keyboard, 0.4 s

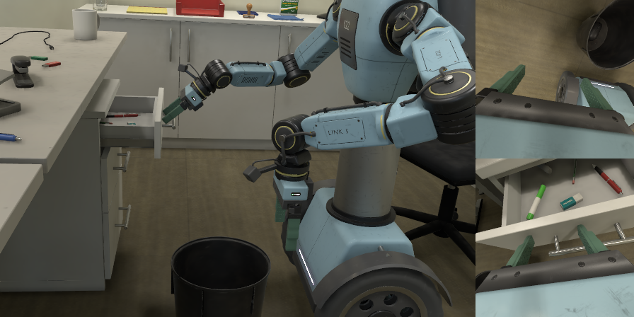R -197 479 1626, -75 65 -9, -11 2 99, 86. L 128 520 976, 0 100 0, -11 0 99, 110. Camera 1030, 2 35 94, 100 -6 0

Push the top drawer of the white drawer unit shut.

R> a86 s8
